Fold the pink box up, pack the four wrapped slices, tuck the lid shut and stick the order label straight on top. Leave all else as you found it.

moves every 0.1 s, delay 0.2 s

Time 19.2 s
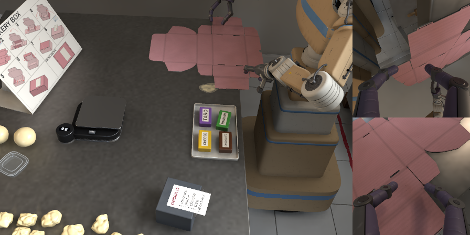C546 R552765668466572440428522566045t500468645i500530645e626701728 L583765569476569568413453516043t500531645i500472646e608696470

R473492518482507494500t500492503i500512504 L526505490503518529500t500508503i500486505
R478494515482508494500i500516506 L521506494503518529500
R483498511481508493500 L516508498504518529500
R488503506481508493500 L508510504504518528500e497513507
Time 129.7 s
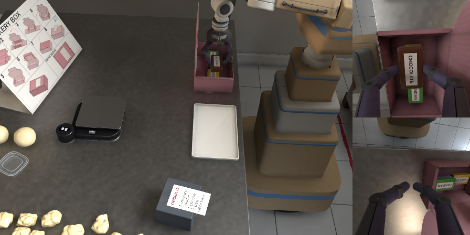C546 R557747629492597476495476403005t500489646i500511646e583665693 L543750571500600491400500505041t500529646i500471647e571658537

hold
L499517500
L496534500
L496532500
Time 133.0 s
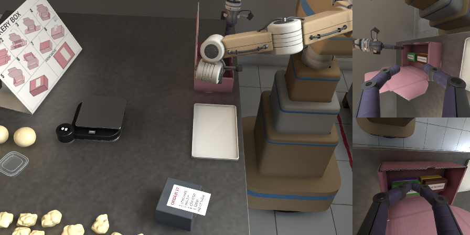C546 R555749595492596472496472404000t500494646i500506647e578667665 L541724535523551583508584446043t500530646i500471647e579664492

R499532487 L486489499512473482500e530532470
R499531493 L479489506512472483500e531539476
R500527496i500496498 L474489510512472484500e528542485
R501523499t500503499 L470489512512471483500e526542493
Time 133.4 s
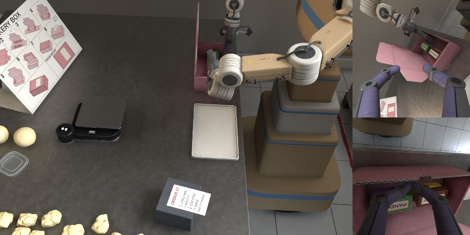C546 R554762587492596472497471404000t500494646i500507647e580675654 L535719532498533594548583472042t500530646i500471647e591676477

R501519501 L472489512512473484500
R501511502 L482491509508482490500
Rt500504498i500488495 L493496504504493497500
R501506499t500512493i500474485
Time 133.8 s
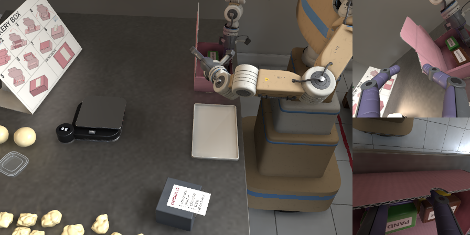C546 R554771586492595471497471404000t500497644i500509647e581681651 L523715537468522592571570508042t500530646i500471647e602692472

Rt500519486i500463473
Rt500520487i500462473
L502498502
Rt500520488i500463475 L502498512
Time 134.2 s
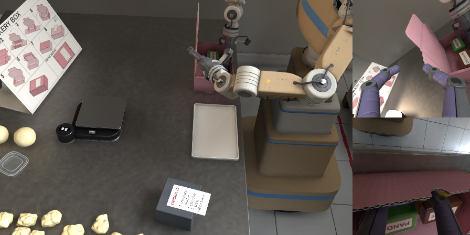C546 R554771586492595471497471404000t500498642i500507645e581682651 L521715537465521592572569512042t500530646i500471647e603694472

Rt500495504i500498502 L502498529
Rt500496504 L503498541
Ri500497501 L503498544
Rt500499501i500490496 L502499539498501503500
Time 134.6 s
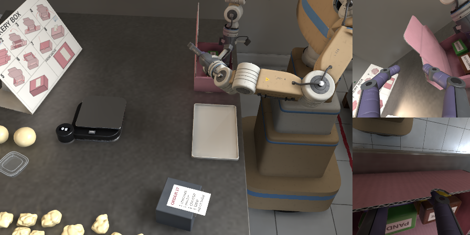C546 R554771586492595471497471404000t500498643i500508646e581682651 L522715545466521592572569511042t500530646i500471647e603697474

Rt500510495i500474486 L501500531496502509500
Rt500519488i500462474 L502500522494503515500
Rt500520487i500460472 L502501511493504520500
Ri500461473 L502501503492505523500
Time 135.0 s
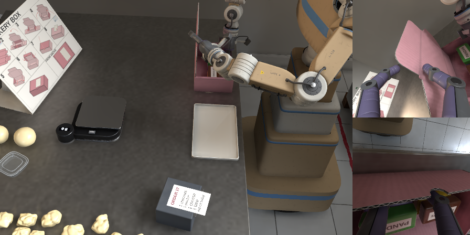C546 R554771585492595471497470405000t500498643i500509647e581682651 L522715560466521592565575507042t500530646i500471647e600702479

Rt500519488 L503502500490506524500
Ri500462474 L504501500490505524500
L505500500491505524500
L505500499491506523500
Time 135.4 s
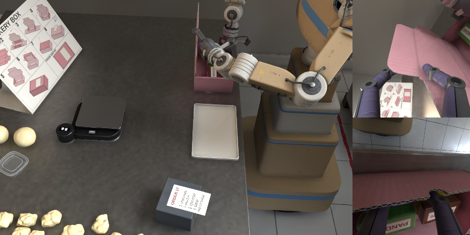C546 R554771585492595470497470405000t500499642i500508646e581682651 L523717561466521592536593492042t500530646i500471647e601702478

L506501499490506524500
L506501500490505524500
L506502500490505525500
L506503500491505525500
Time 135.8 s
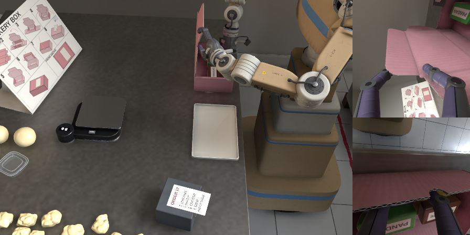C546 R554771585492595470497470405000t500499642i500508646e581682651 L525717560466521592501598478043t500530646i500470647e602700476

L506505501490505525500
L506507501490505525500t500502500
L506510501490506525500i500502499
L505515501491505521500t500505500
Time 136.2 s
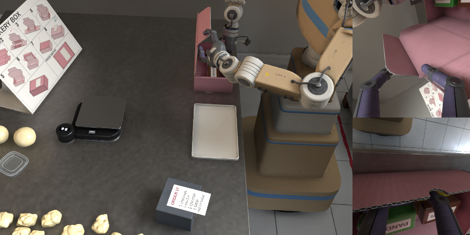C546 R554771585492595470497470405000t500499642i500508646e581682651 L527719560466521592466588467041t500527646i500470647e604699474

L503522501493503515500t500507501
L501525502498500504500t500508501
L500526502502498493500t500508502i500504500
L499520502503498490500t500504501i500502500
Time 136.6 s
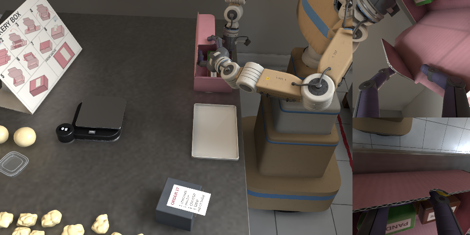C546 R554771585492595470497470405000t500499642i500508646e581682651 L529727560466520592443573463042t500527645i500468646e606701474

Lt500497500i500509499
Lt500489498i500518496
Lt500483495i500528492
L501501501t500485495i500528491
